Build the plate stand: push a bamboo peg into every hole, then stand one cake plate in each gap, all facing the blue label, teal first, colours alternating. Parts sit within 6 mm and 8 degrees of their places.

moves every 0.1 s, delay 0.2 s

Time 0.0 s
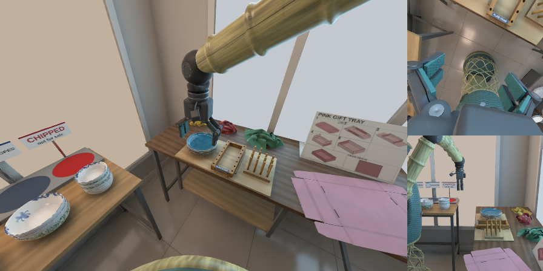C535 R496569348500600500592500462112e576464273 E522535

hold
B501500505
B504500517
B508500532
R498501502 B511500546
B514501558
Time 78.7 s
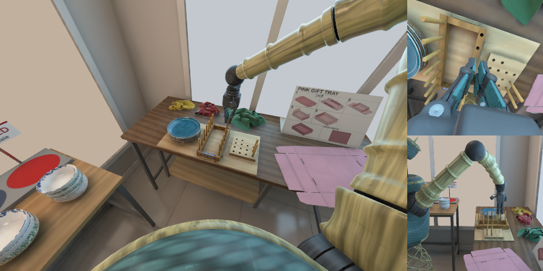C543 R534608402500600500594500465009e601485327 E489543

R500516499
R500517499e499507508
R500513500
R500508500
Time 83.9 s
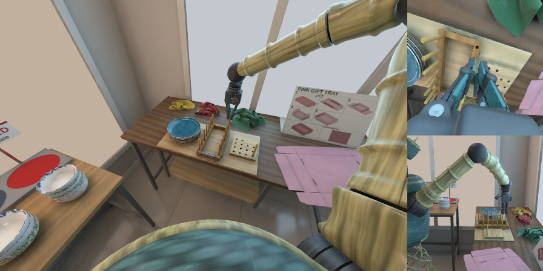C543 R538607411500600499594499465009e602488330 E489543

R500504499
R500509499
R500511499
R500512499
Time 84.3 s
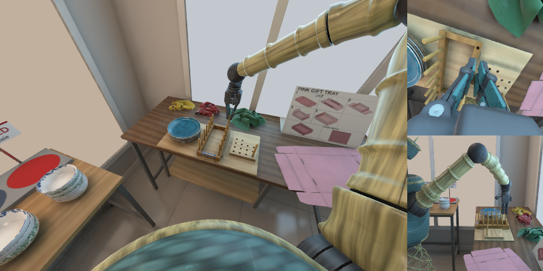C543 R538608411500600500594500465009e601488330 E489543

R500515499e499506506
R500517500e499508508
R500514500e499506506
R500508500e499503503
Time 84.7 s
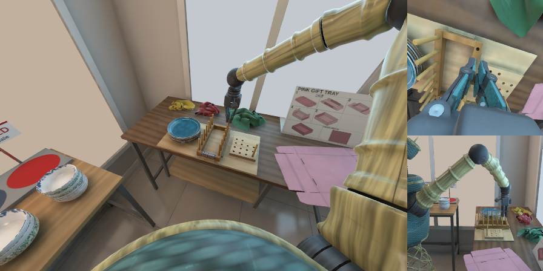C543 R538613410500600500594500465009e601490332 E489543

Re499501501
hold
R500502500
hold
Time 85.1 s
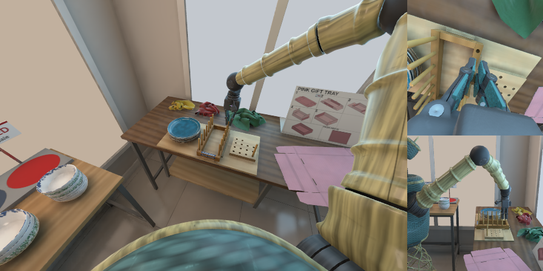C543 R538617411500600500594500465009e600492334 E489543

R500502500500500500513
R500501500
R500497500
R500480499
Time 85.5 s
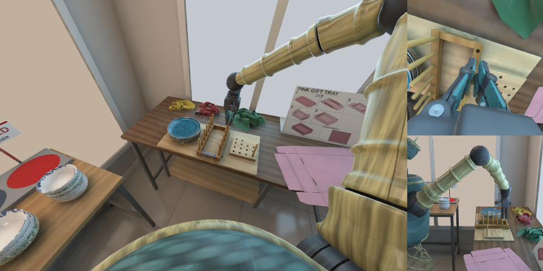C543 R538617411500600500594500465010e600492334 E489543

R501467496e506487485
R509472484e515486479
R518485471e523487473
R524495462e527489470
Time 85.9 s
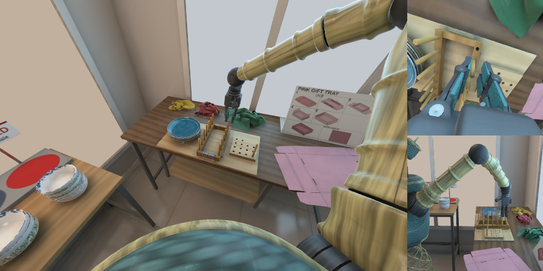C543 R538610410500600500594500465022e602489330 E489543

R526500458500500499500e528491469
R525502458e527493469
R525502458e527494468
R526502458e527495467
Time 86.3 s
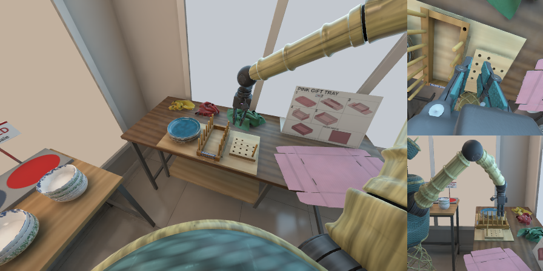C543 R548606395500600501594500465022e613484318 E489543

R527502458e527496466
R526502458e526498464
R523501461e523499466
R514501475
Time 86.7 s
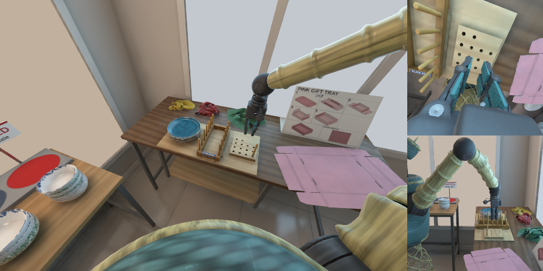C543 R559608376500600501594500465022e625482302 E489543

R504500492
hold
hold
R500511500
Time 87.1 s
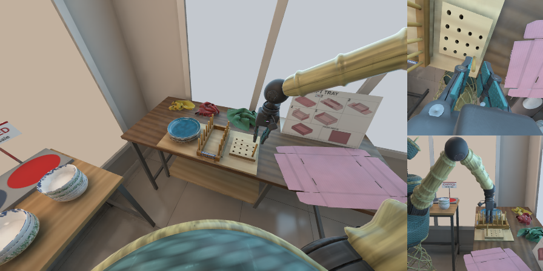C543 R566608365500600501594500465022e632482293 E489543

R501522500
R500525501e498507515
R499520500
R500511499
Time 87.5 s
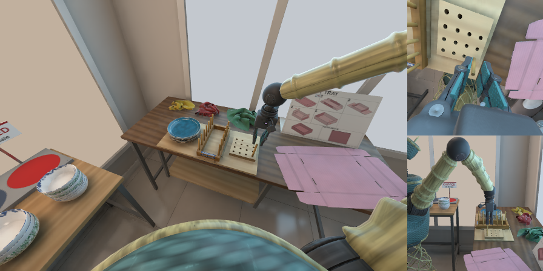C543 R566613366501600500594499465022e630482296 E489543

hold
hold
R500500499500500501478
R500500500
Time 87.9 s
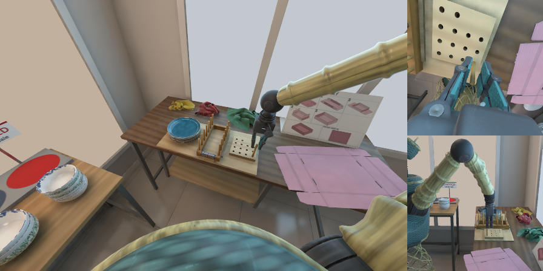C543 R566618366501600500594499465022e630484300 E489543

hold
hold
R499497499
R500481499
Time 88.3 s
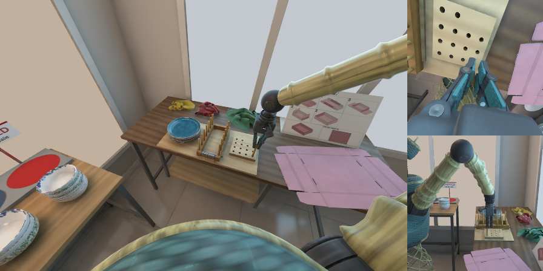C543 R566618366500600500594500465009e630484299 E489543

R499466502e504492481
R493465513e498495493
R487475526e489497511
R482489539e481500527
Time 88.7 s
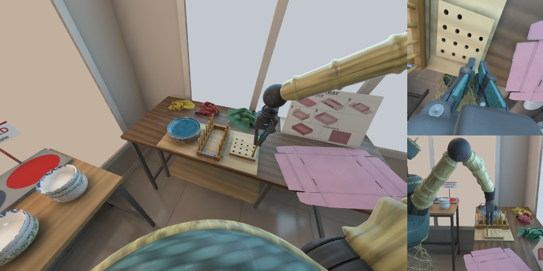C543 R566611366500600500594500465009e631482294 E489543

R479498545e476504536
R478500546e475507538
R478500547501500500500e475508537
R478500547e474509535
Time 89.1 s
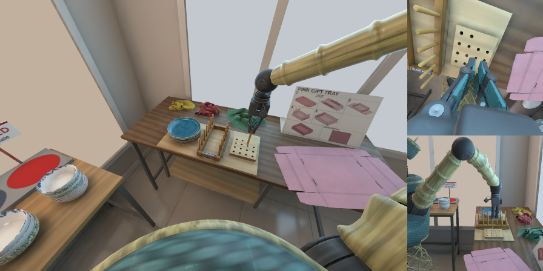C543 R559604381500600499594500465009e624482304 E489543

R478501547e474510534
R478501547e473511533
R479503545e474512531
R482507538e477514528
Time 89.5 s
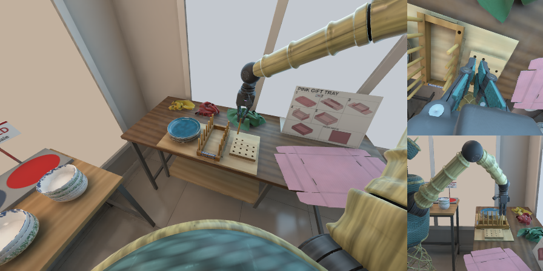C543 R550604402500600499594499465009e612486320 E489543

R487509529e483512522
R493506515
R497502504
hold
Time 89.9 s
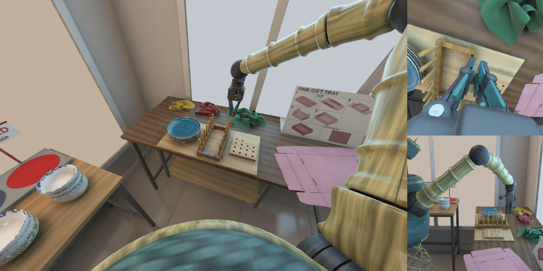C543 R542607419500600499594499465009e602492333 E489543

hold
R499504500
R499508500
R499511499
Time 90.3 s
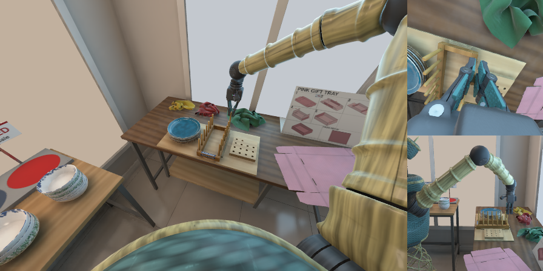C543 R542607420500600500594500465009e601492334 E489543

R499513499
R499516500
R500517500
R500513500e501507505
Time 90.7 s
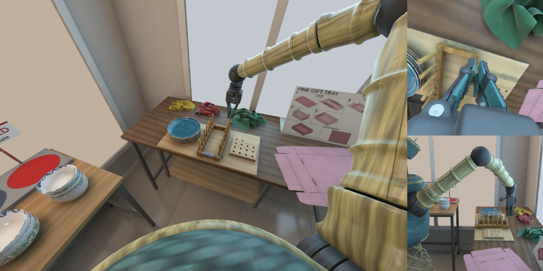C543 R541612420500600500593500464009e600493335 E489543

R500507499
hold
hold
hold
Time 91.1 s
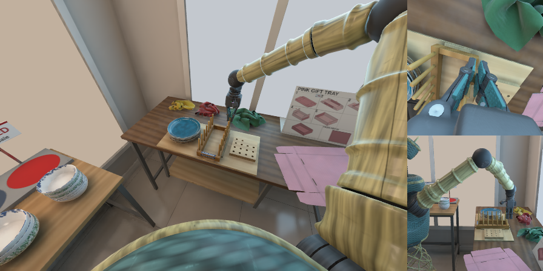C543 R541617420500600500594500465009e600496337 E489543

R500501500500500500513
R500497500
R499481500
R497466499
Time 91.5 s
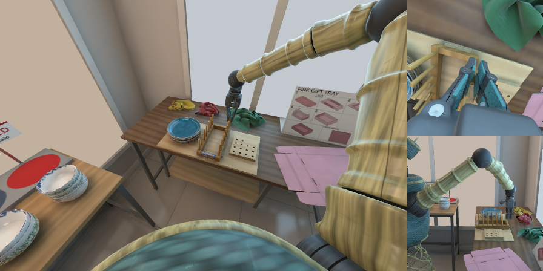C543 R541617420500600500594500465012e600496337 E489543

R490465497500497499500e498487490
R479473494500493498504e490490495
R466487492500489496500e478491502
R455497489500485495500e469493508
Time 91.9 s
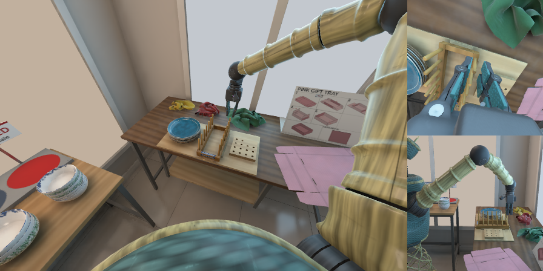C543 R540606419500600500594500466022e600491334 E489543

R451502488501484496503e466494510
R452502487501484496505e466495509
R452503487500484496500e464497508
R452503487500484496503e464498508
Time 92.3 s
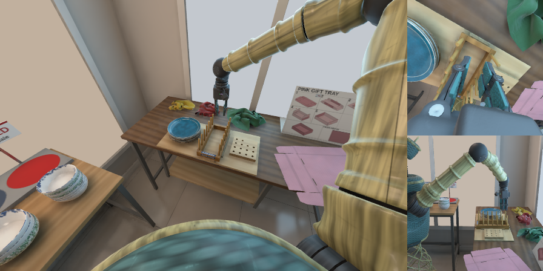C543 R522603415506600502599494486029e588488336 E489543

R451502487501484496500e464498507
R452502487501484496500e463499506
R452503487501484496500e462501506
R452502488501484496505e463501505
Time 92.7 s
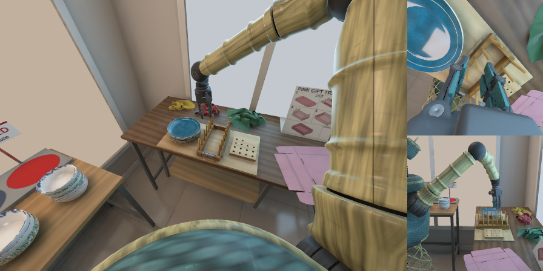C543 R501604409513599505599487511034e572486339 E489543

R452502487501484496500e462502504
R452502487501485496503e462503503
R452502487500484496500e461504502
R452504488500484496500e461505501
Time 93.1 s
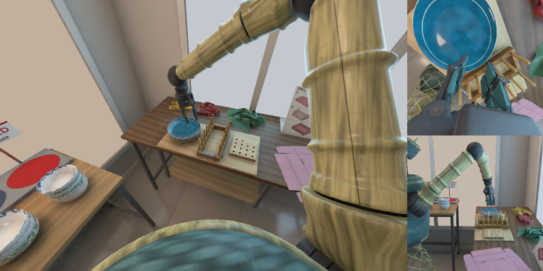C543 R479605404518598510592480535039e554487341 E489543

R455509488501485496500e462508502
R461516489501487497500e466511504
R476527494501492498500e474515507
R491534498500497500503
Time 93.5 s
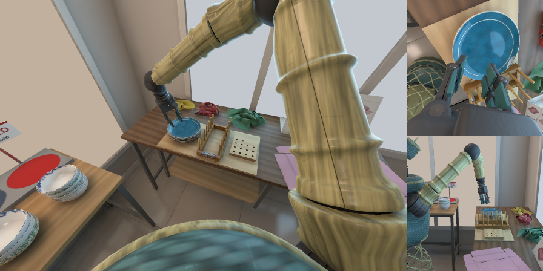C543 R459608399521597515579474555042e537489343 E489543

R499524499500499501503
hold
hold
hold
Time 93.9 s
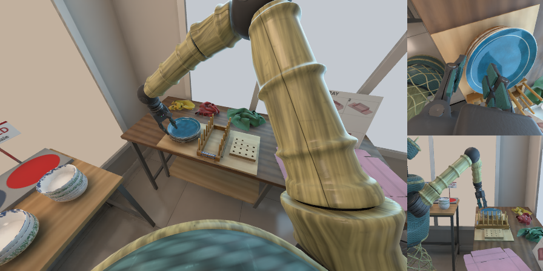C543 R452619397522596517574472561045e528495345 E489543

hold
R502516501
R503530500
R502528500e494513508
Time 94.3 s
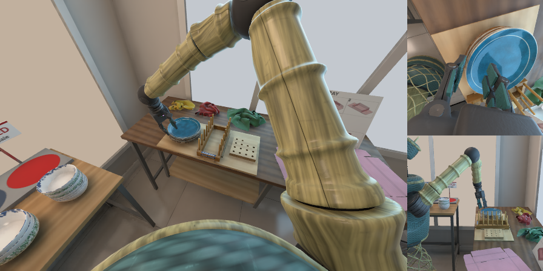C543 R452619397521596517574472561045e529495345 E489543

R499515500501500499495
R496506496504500496500
R492504493507500492491
R489505491508500490500
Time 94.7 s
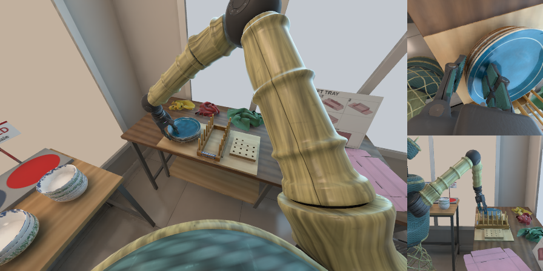C543 R453629397522596518574471561045e525499348 E489543

R489505490507500490495
R492504493505500493500
R494502495502499497465
hold
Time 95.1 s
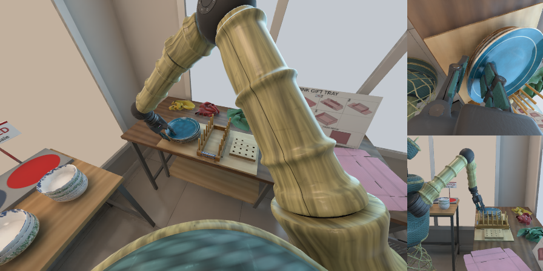C543 R450630395536589529569454556035e508497340 E489543

R497504497
hold
R496507497
R496504497498500502500e507503506
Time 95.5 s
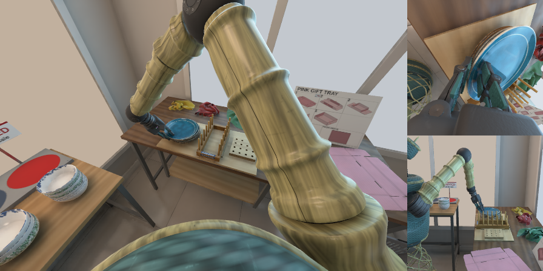C543 R449628394539586532567449554023e503497338 E489543

R496501497
R497499497498499501500
R498498497500499500500
R498496497501500499500
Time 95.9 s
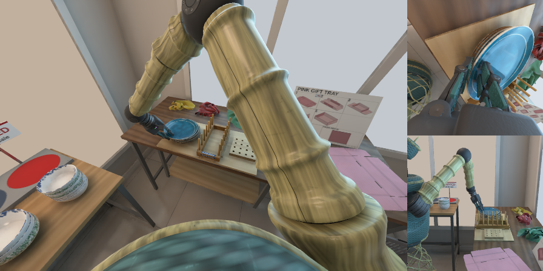C543 R448628394540585533566448554021e503497337 E489543

R498496498501500499500
R497497498501500498500e497501499
R497497497502500496500e496504501
R496498497503499496500e496505502
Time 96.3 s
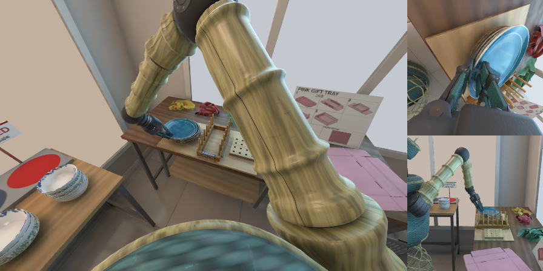C543 R448626393544582536564443552017e500496334 E489543

R496497497503499497500e497504502
R497497497503500496500e496505501
R497498497503500496500e495506502
R496499497503500496500e496506502
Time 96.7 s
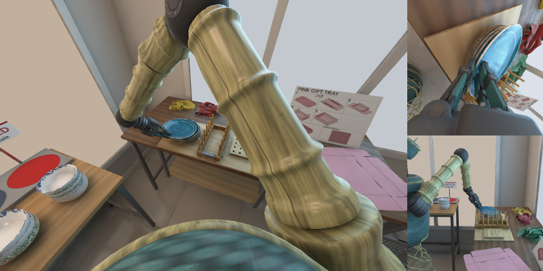C543 R447625392550576541559435548011e496497334 E489543

R496498497503500496500e497506503
R495497496504500495500e496509504
R494496495506500494500e495511505
R495494496508500491500e490514504
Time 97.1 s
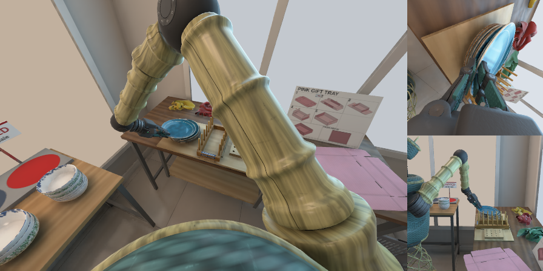C543 R445624391557569546553427544007e492500334 E489543

R495494496508500490500e486514501
R497495497506500493500e489509499
Re494504499
R500498499502500498500
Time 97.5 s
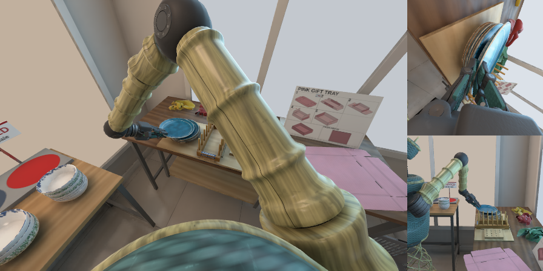C543 R443621389564556552544417536006e489506335 E489543

hold
hold
R498495501504502501500e505504507
R497489502507505502500e510508513
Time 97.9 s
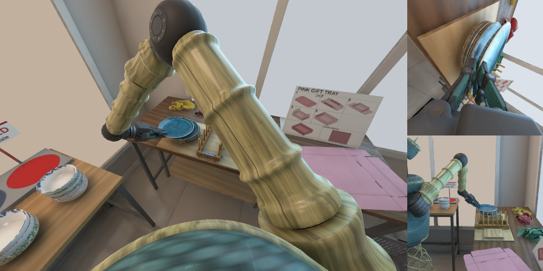C543 R443621389566553553541415534006e487507335 E489543

R494482503511509504500e511510514
R491476504516513506500e503507506
R489469506521516508500e492498493
R488463506523517509500e486491485
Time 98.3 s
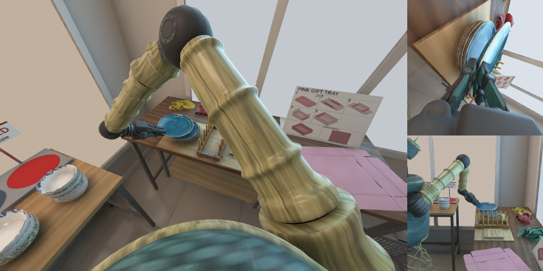C543 R441617389568551553547415522006e491510339 E489543

R491460505524518509500e489491486
R496461505524518509500e496493492
R502462504524518509500e500490492
R509462501524519510500
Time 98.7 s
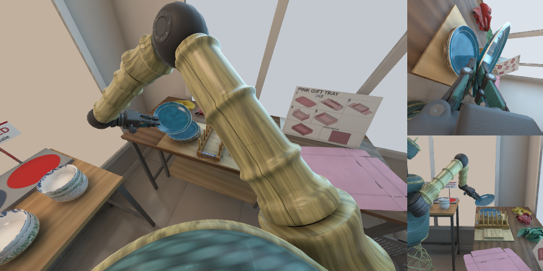C543 R437601392575544549559422479006e488507336 E489543

R514462498525519509500
R518462496524518509500e508477487
R521462495524518509500e513476488
R523461495523519509500
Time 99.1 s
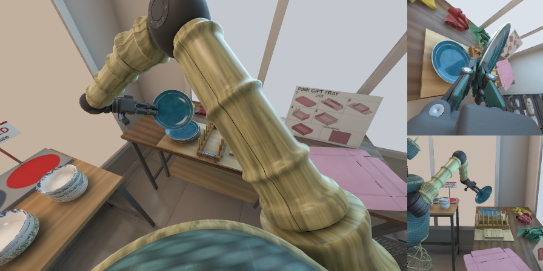C543 R440585393582540541558448437006e489501331 E489543

R526461493523520509500
R531465490523519509500e521471484
R540478486521517508500e520467477
R550490484519515507500e517465470
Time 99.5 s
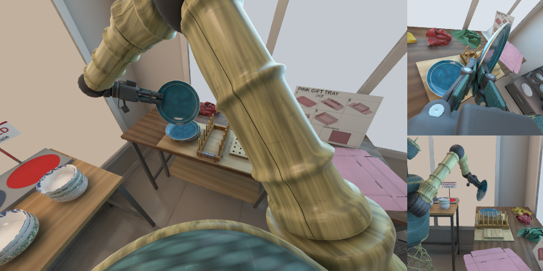C543 R450568390586541531540485410006e495489325 E489543

R552501482516513506500
R550510482512511505500
R546522484508508503500e520487495
R539532486504505501500e515496504
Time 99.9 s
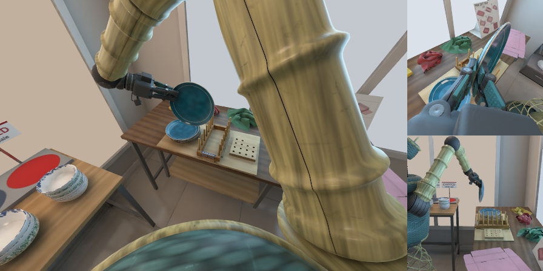C543 R470563384587544524518518403006e505474315 E489543

R526541490e503507511
R515547493500501499500e493515516
R506548497e487520519
R502544499e484521518
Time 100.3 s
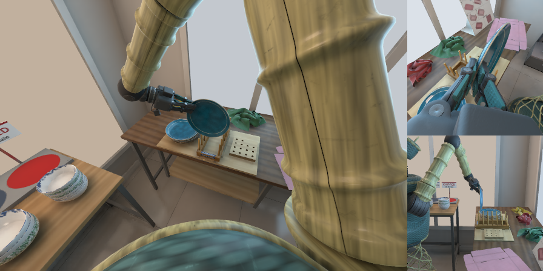C543 R487576378587546521509527404006e511472315 E489543

R500536499e482518512
R500526499e480512502
R499514499e486506498
Re494502498
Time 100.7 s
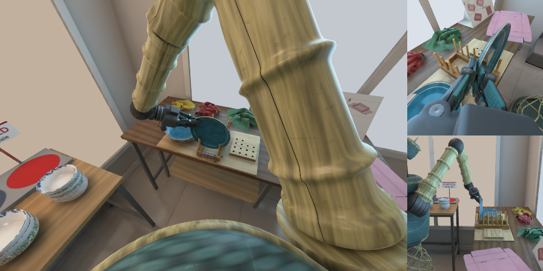C543 R489596377587545520508527404006e505480322 E489543

R500499499
hold
hold
hold
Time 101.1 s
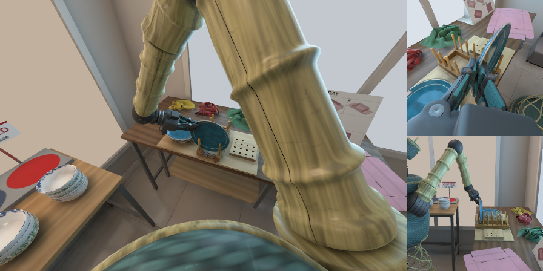C543 R489599377587546520508527404006e502481321 E489543

R500499499499500498500
hold
hold
hold
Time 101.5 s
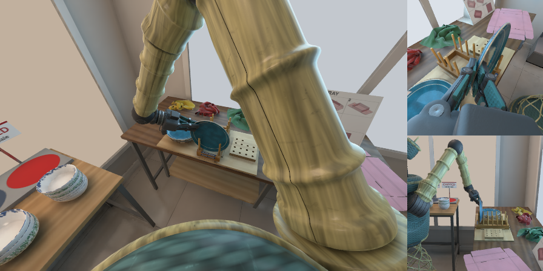C543 R489599377587545520508526404006e502481322 E489543

hold
R502500501
R505502501
R504504501e497500499
R501504500e494501497
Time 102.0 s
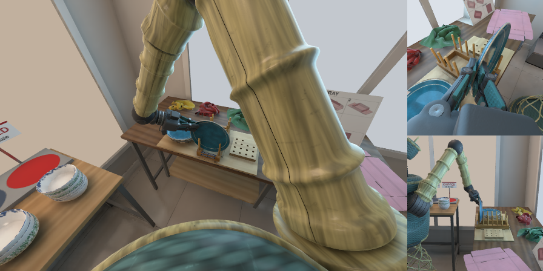C543 R489600377587545520509526404006e502482322 E489543

R499502499e495501498
Re498500498
hold
hold
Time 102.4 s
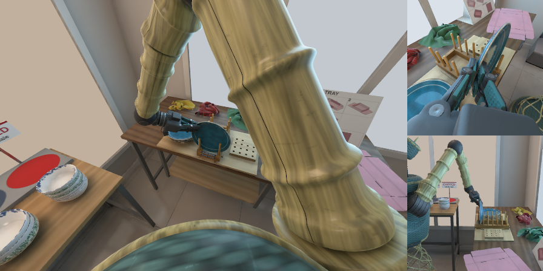C543 R490601377587545520509526404006e501482321 E489543

R500500500500500500510
R500500500500500500508
hold
hold
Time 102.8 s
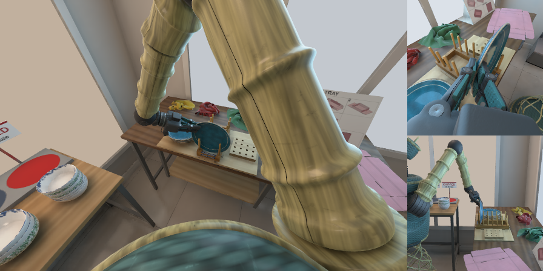C543 R490602377587545520508526404013e501482321 E489543

R497499499
R484492496e497500498
R471486494499498500500e497500498
R471489497494492500503e499500500
